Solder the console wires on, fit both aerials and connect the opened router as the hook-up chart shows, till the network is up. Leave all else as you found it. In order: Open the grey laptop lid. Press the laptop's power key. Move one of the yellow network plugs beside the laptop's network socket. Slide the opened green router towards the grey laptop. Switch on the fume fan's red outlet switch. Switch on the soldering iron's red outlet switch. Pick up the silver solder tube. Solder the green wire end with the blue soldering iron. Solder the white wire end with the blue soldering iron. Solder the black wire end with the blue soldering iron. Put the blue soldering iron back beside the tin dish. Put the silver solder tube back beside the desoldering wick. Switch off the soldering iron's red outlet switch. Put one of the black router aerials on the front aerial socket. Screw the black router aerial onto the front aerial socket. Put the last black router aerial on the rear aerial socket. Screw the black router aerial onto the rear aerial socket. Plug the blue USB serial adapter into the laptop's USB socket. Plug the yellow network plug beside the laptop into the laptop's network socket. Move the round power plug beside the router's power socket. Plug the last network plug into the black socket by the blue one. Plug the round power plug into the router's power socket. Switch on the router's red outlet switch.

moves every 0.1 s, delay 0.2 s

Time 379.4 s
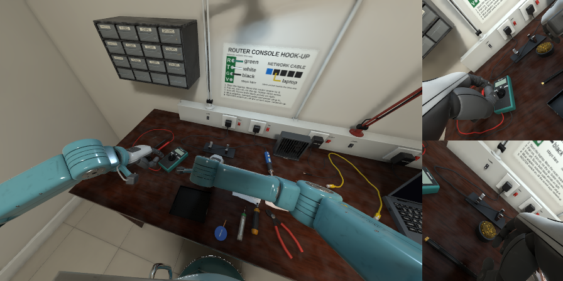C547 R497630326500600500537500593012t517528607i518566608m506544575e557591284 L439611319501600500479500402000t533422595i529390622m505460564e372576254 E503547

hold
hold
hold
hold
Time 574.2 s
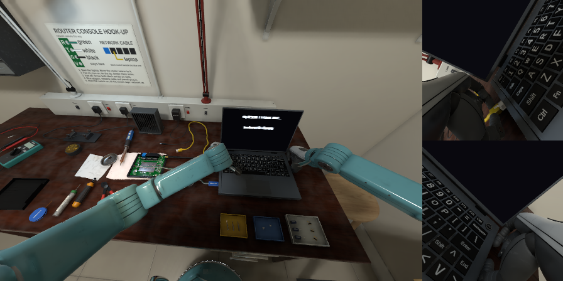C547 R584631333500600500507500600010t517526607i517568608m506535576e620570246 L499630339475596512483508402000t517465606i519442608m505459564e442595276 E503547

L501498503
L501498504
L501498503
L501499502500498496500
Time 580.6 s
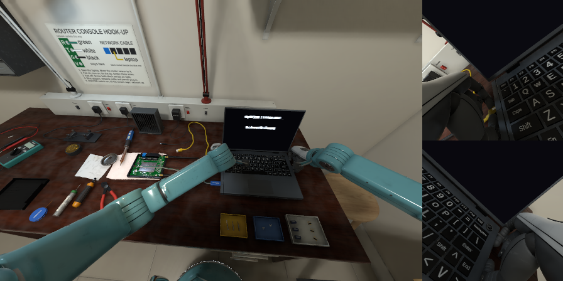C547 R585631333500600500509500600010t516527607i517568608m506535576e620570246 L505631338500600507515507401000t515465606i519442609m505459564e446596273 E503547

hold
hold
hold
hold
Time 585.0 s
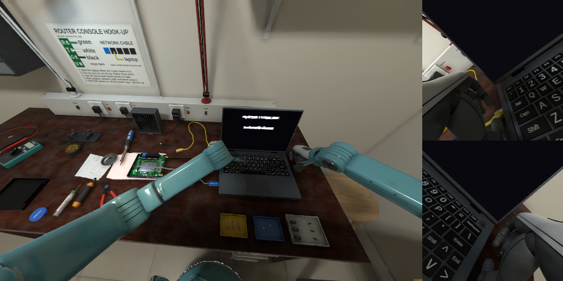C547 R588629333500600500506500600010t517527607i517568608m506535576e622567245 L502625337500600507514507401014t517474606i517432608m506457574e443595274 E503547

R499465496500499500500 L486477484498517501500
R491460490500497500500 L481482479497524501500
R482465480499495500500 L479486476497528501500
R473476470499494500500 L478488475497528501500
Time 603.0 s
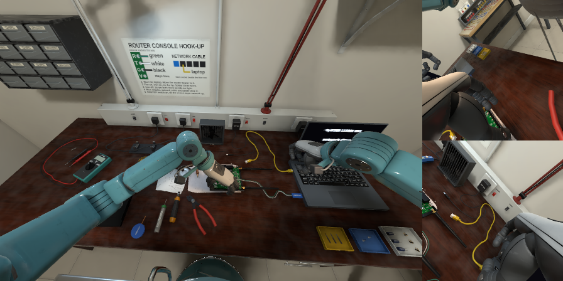C547 R577606324500600500490500600010t517527607i517568608m506535576e629567247 L510622308500600500403500524046t515483624i521423626m504422625e427593285 E503547

hold
hold
hold
hold
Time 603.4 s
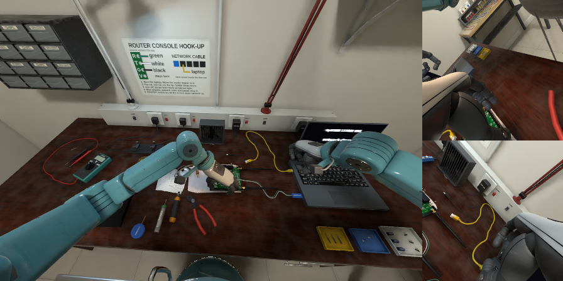C547 R577606324500600500490500600010t517527607i517568608m506535576e629567247 L510622308500600500403500524046t515483624i521423626m504422625e427593285 E503547

hold
hold
hold
hold
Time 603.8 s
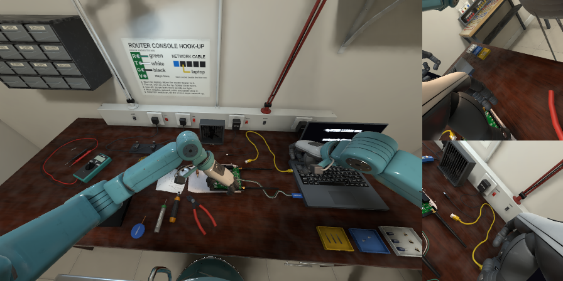C547 R577606324500600500490500600010t517527607i517568608m506535576e629567247 L510622308500600500403500524046t515483624i521423626m504422625e427593285 E503547

hold
hold
hold
hold
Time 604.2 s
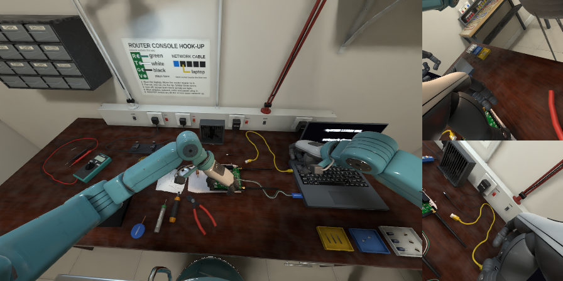C547 R577606324500600500490500600010t517527607i517568608m506535576e629567247 L510622308500600500403500524046t515483624i521423626m504422625e427593285 E503547

hold
hold
hold
hold
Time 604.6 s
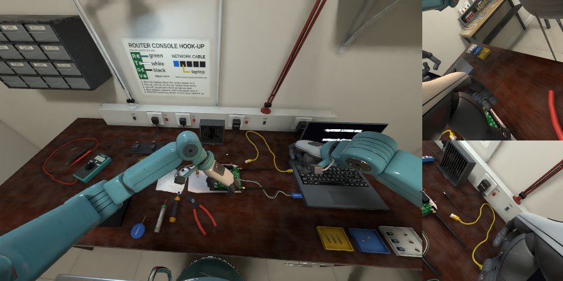C547 R577606324500600500490500600010t517527607i517568608m506535576e629567247 L510622308500600500403500524046t515483624i521423626m504422625e427593285 E503547

hold
hold
hold
hold
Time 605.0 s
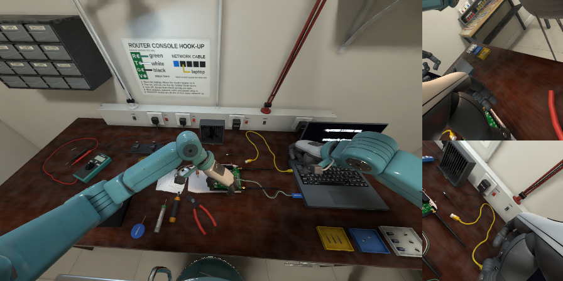C547 R577606324500600500490500600010t517527607i517568608m506535576e629567247 L510622308500600500403500524046t515483624i521423626m504422625e427593285 E503547

hold
hold
hold
hold
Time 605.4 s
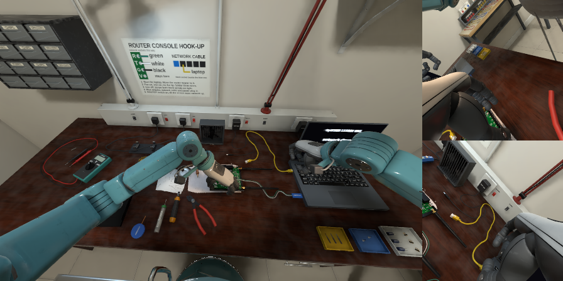C547 R577606324500600500490500600010t517527607i517568608m506535576e629567247 L510622308500600500403500524046t515483624i521423626m504422625e427593285 E503547

hold
hold
hold
hold
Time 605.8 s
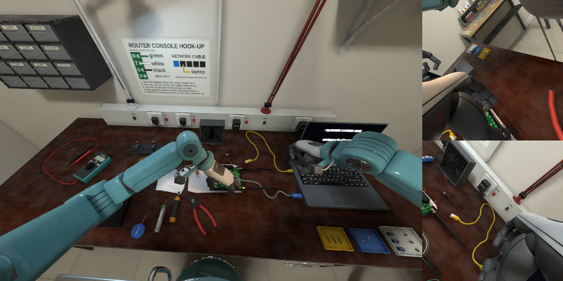C547 R577606324500600500490500600010t517527607i517568608m506535576e629567247 L510622308500600500403500524046t515483624i521423626m504422625e427593285 E503547

hold
hold
hold
hold
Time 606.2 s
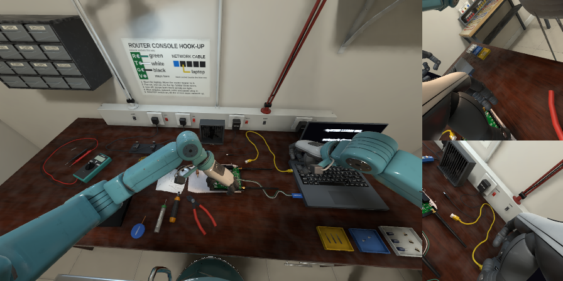C547 R577606324500600500490500600010t517527607i517568608m506535576e629567247 L510622308500600500403500524046t515483624i521423626m504422625e427593285 E503547

hold
hold
hold
hold
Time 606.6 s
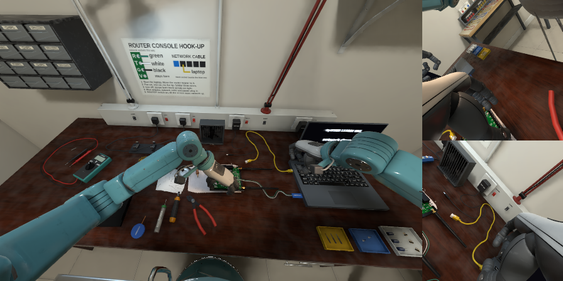C547 R577606324500600500490500600010t517527607i517568608m506535576e629567247 L510622308500600500403500524046t515483624i521423626m504422625e427593285 E503547

hold
hold
L501500500
hold
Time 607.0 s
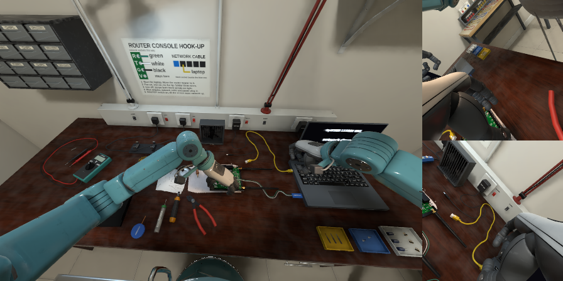C547 R577606324500600500490500600010t517527607i517568608m506535576e629567247 L510622308500600500403500524046t515483624i521423626m504422625e427593285 E503547

hold
hold
Rt501499499i500501500m500505499
Rt500494500i499506500m500508497
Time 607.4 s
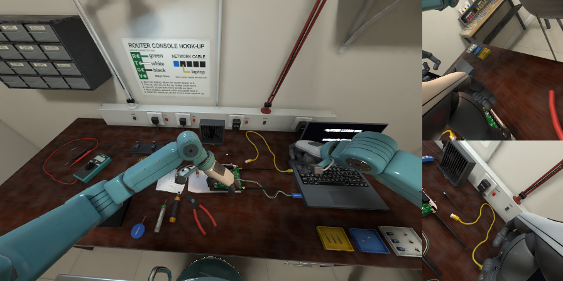C547 R577606324500600500490500600010t517527607i517568608m506535576e629567247 L510622308500600500403500524046t515483624i521423626m504422625e427593285 E503547

Rt498489502i498512502m500507498
Rt497487509i498516510m500505500
Rt498486515i499514517m500502501
Rt500482515i500518514
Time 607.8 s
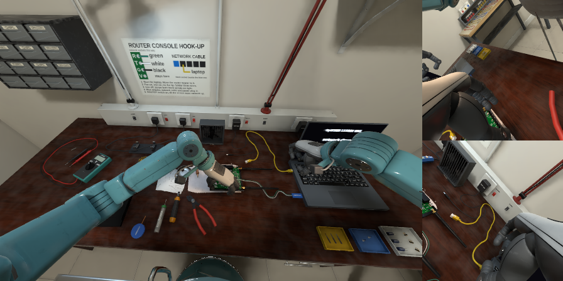C547 R577606324500600500490500600025t516519608i516576609m506542573e629567247 L510622308500600500403500524046t515483624i521423626m504422625e427593285 E503547

Rt501479509i501517507
Rt500481502i500515500
Rt501488499i500508499
Rt500494499i500503499
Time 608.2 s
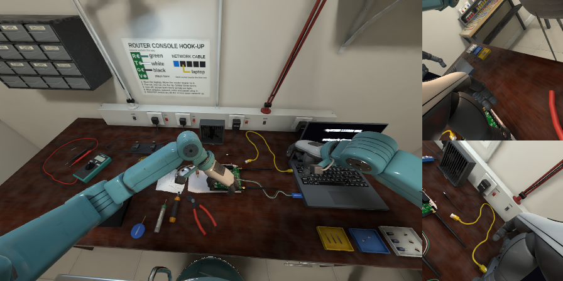C547 R577606324500600500490500600060t515497624i515600625m506544574e629567247 L510622308500600500403500524046t515483624i521423626m504422625e427593285 E503547

Ri500502499
Rt499501500i500499500
R496502503t500511501i500494501 L495500500
R489506508500501500500t500514501i500489501 L488502500
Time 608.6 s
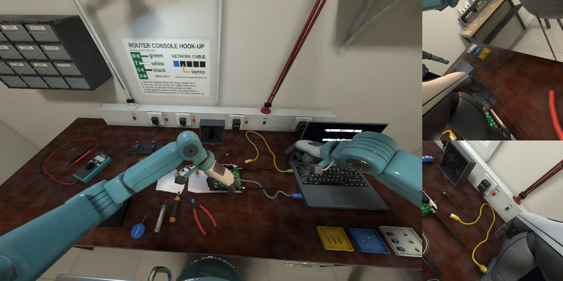C547 R577606324500600500490500600071t515488623i515605624m506544574e629567247 L510622308500600500403500524046t515483624i521423626m504422625e427593285 E503547

R481512515500502500500t500513499i500485497 L479504501500499500500
R473516521500503500500t500511493i500486492 L473505501500498500500
R467518525500503500500t500512486i500487485 L474504501
R464520527500503500500t501511484i501488486 L480503500
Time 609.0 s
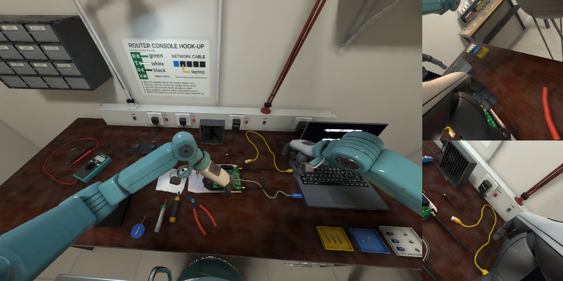C547 R571609329500600500492500600049t515503624i515590624m506544574e622575254 L504623308500600500403500524046t515483624i521423626m504422625e420593282 E503547

R464522528500503500500t500510488i501490490 L488502500499499500500
R463522528501504500500t501511494i501490496 L495501500
R463521528501504500500t501510498i501494499 L499501500500500500500
R463521528501504500500t501510499i500495500
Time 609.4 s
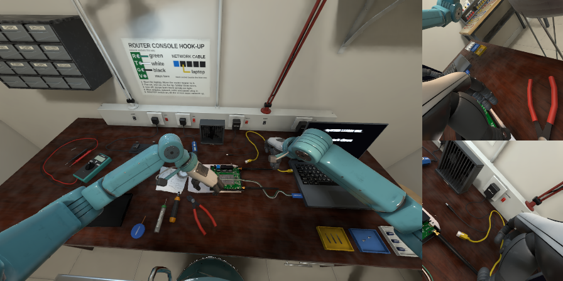C547 R556618340500600499497501600027t516517608i516575608m506544574e606585267 L496624308500600500402500522046t515483624i521423626m504422625e415593280 E503547

R463522528501503500500i501495500
R463522528501503500500t500499500i500499500
R466520526501503500500t500500499i501493498m500500498e462501520
R470517523t500497500i500498500m501500500
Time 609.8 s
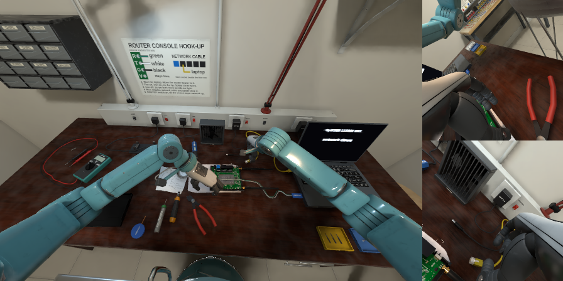C547 R540627352500600499502501600013t517528606i517568608m506544574e588589277 L496624308500600500402500522046t515483624i521423626m504422625e415593280 E503547

R477514518t500501500i500499500m500500501
R483511513t501510497i501492497m500500499
R491507508t500502500i500500501m499500500
R497503504t501504499i501496499m500500499
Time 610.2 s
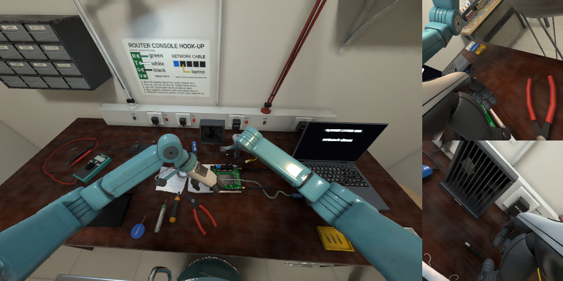C547 R528634361500600500504500600013t517526606i517565607m506543574e576588282 L496624308500600500402500522046t515483624i521423626m504422625e415593280 E503547

Rt500497502i499504502m500500501
R500500500t500498501
hold
hold
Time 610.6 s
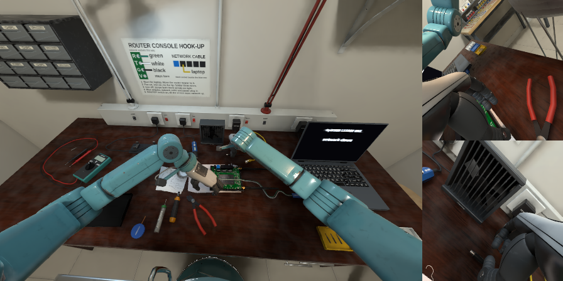C547 R527635362500600500504500600008t518530606i518563607m506543574e575588283 L496624308500600500402500522046t515483624i521423626m504422625e415593280 E503547

Ri500501500
hold
hold
hold
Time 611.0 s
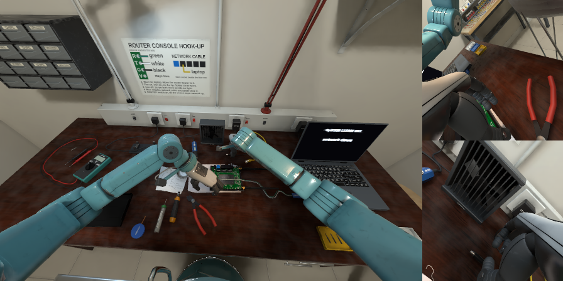C547 R527635362500600500504500600011t517529606i517565608m506543574e575588283 L496624308500600500402500522046t515483624i521423626m504422625e415593280 E503547

hold
hold
hold
hold
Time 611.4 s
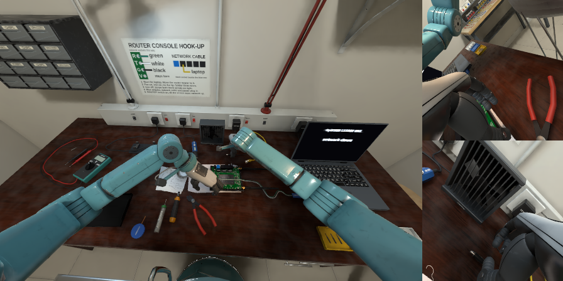C547 R527635362500600500504500600011t517529606i518566608m506543574e575588283 L496624308500600500402500522046t515483624i521423626m504422625e415593280 E503547

hold
hold
hold
hold
